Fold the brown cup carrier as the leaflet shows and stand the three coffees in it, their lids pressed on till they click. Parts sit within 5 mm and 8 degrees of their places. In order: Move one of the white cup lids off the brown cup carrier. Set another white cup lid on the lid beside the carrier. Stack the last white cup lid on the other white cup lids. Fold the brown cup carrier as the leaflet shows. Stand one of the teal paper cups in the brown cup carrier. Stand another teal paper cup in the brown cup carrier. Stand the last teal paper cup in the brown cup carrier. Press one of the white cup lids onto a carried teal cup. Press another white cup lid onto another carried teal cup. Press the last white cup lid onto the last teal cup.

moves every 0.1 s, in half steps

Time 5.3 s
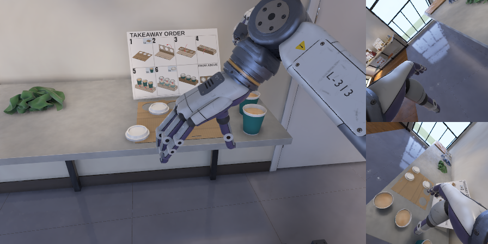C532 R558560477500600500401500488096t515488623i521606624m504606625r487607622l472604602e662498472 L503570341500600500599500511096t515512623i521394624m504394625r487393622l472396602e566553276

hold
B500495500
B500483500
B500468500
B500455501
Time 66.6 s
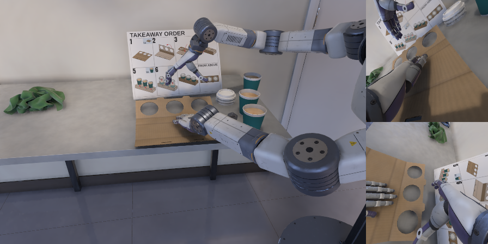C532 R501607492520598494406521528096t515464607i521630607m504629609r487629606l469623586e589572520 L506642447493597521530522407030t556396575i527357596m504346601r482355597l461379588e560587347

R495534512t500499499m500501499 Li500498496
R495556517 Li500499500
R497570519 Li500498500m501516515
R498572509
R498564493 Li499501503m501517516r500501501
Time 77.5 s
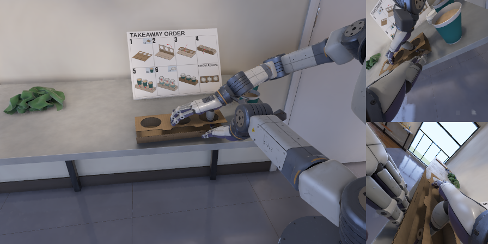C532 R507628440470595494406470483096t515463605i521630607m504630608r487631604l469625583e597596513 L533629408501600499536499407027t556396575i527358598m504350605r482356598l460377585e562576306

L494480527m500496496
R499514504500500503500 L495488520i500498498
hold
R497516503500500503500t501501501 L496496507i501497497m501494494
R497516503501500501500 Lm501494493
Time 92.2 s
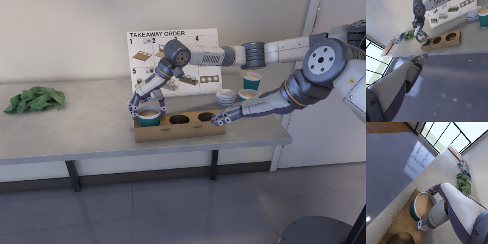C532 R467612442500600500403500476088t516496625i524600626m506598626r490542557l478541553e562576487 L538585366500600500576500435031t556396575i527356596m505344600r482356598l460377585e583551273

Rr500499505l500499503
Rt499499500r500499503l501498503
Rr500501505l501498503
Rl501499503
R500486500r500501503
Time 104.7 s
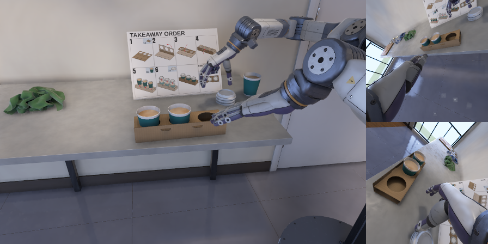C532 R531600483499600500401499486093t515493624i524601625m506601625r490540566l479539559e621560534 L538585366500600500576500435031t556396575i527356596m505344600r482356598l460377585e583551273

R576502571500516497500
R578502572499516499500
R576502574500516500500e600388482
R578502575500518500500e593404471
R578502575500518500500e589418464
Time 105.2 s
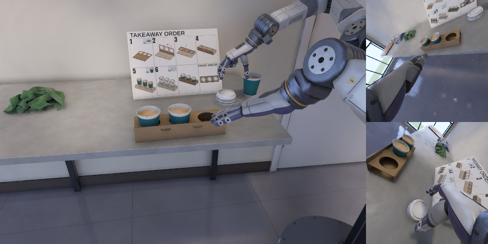C532 R552601503500600500400500502093t515493624i524601625m506601625r490540566l479539559e648531532 L538585366500600500576500435031t556396575i527356596m505344600r482356598l460377585e583551273

R578504575500518500500
R576504574500516500500
R573502571499516499500
R569502567500516497500
R557502556501512499500
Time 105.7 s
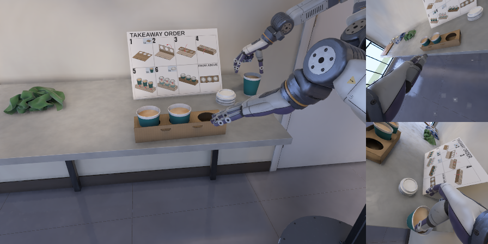C532 R571602521500600500401500517093t515493624i524601625m506601625r490540566l479539559e666515521 L538585366500600500576500435031t556396575i527356596m505344600r482356598l460377585e583551273

R545502546500510500500
R525502526500506500500
R509500508
hold
hold
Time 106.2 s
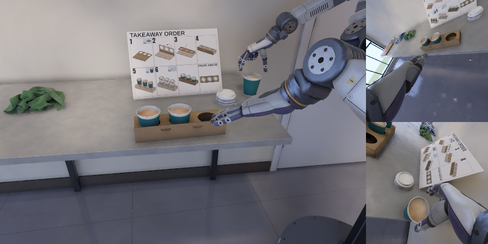C532 R576602526499600500402500520093t515493624i524601625m506601625r490540566l479539559e671512518 L538585366500600500576500435031t556396575i527356596m505344600r482356598l460377585e583551273

R500520500
R500540500
R499546499
R500542500
R500524500
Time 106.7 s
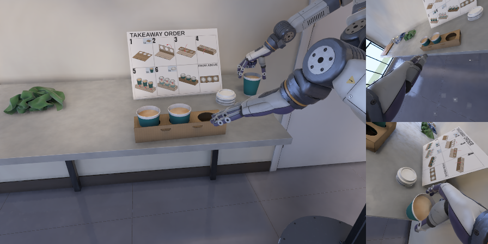C532 R576611526500600499402500520093t515493624i524601625m506601625r490540566l479539559e668516521 L538585366500600500576500435031t556396575i527356596m505344600r482356598l460377585e583551273

hold
hold
Rt500506500i500494500m500494500
Rt500512500i500488500m500488500
Rt500511500i500489500m500488500
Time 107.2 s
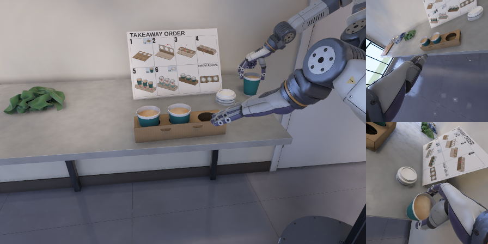C532 R576611526500600500402500520075t515501625i524591626m506592625r490540566l479539559e668517521 L538585366500600500576500435031t556396575i527356596m505344600r482356598l460377585e583551273

Rt500501500i500489500m500488500
Rt500501500i499500500m500501500
Rt500509501i499500500m500501500r500500498l500500499
Rt500517501i499499501m500499500r500500497l500500497
Ri500495500m500495499r500500497
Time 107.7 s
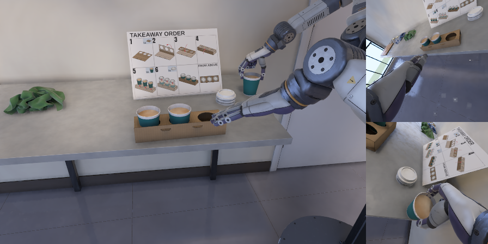C532 R576611526500600500402500520072t515504625i523591626m506590625r490540564l479539558e668517521 L538585366500600500576500435031t556396575i527356596m505344600r482356598l460377585e583551273

Ri500491500m500492499r500500497l501501497
Rr500500497
Rt501512500r500500497l501501498
Rr500500497l500500498
Rt501513500l500500498
R500496500r500501497l500500498
R500480500
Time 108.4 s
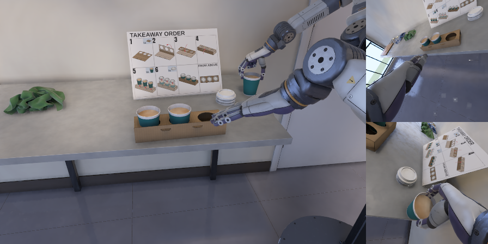C532 R576611526500600500402500520071t515504625i524590625m506589625r490541558l479540552e668517521 L538585366500600500576500435031t556396575i527356596m505344600r482356598l460377585e583551273

R500460500e508474483
R501444499r499501499l500501499e514470475
R498436496
R491434486
R480440474r500502499
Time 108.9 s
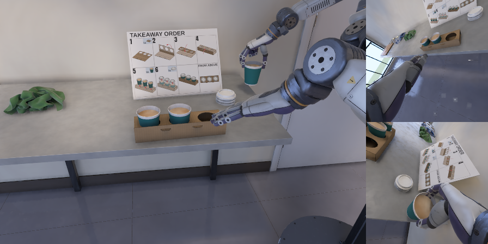C532 R574596524500600500402500520071t515504625i524590625m506589625r490542556l478541551e671510516 L538585366500600500576500435031t556396575i527356596m505344600r482356598l460377585e583551273

R465456455500496500500
R451474438500492500500
R443486425500488500500
R443492425500486500500
R443498425500480500500
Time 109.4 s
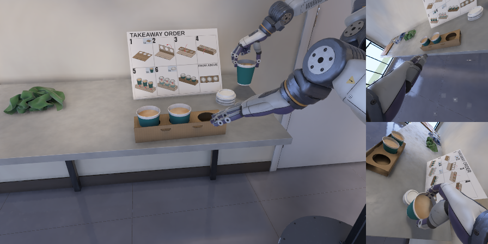C532 R561591507500600500401500511071t515504625i524590625m506589625r490543556l478541551e662510520 L538585366500600500576500435031t556396575i527356596m505344600r482356598l460377585e583551273

R443500425499474501500
R443500425499470501500
R443500425500470500500
R443500425500470500500
R444500428500472500500
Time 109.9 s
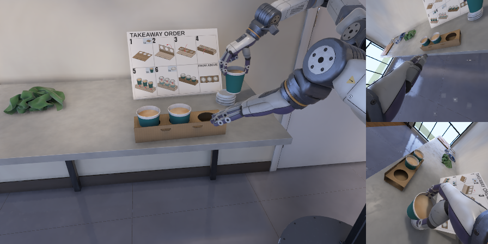C532 R546591487500600500401500484071t515504625i524590625m506589625r490543556l478541551e643525531 L538585366500600500576500435031t556396575i527356596m505344600r482356598l460377585e583551273

R453500436499476501500
R462500450499480501500
R468498458499484501500e426672501
R462500453499482501500e408666477
R451498435500474500500e390636458
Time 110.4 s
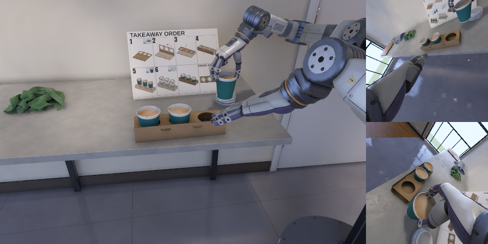C532 R537591475500600499405499468071t515504625i524590625m506589625r490543556l478541551e622565534 L538585367500600500576500435031t556396575i527356596m505344600r482356598l460377585e583551273

R445500424501470499500e382598446
R442498421501470501500
R446502425501474501500
R452506433500478500500
R462514447499484501500
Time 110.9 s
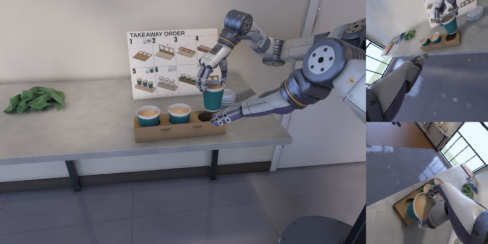C532 R521593454500600500417500444071t515504625i524590625m506589625r490543556l478541551e595583519 L538585366500600500576500435031t556396575i527356596m505344600r482356598l460377585e583551273

R476524467499492501500
R489522485
hold
hold
hold
